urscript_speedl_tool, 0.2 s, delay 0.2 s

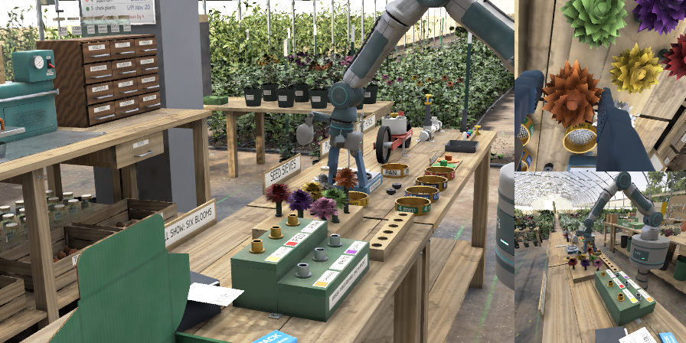R 204 478 1880, -13 99 6, -89 -15 42, 76. Base. Camera 613, -1 23 97, 100 3 0

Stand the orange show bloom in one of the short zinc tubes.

speedl(in_tool([0.033, 0.029, -0.219, 0.00, 0.00, 0.00]), a=5)
rq_move(44)
set_base([0.000, 0.000, 0.00])
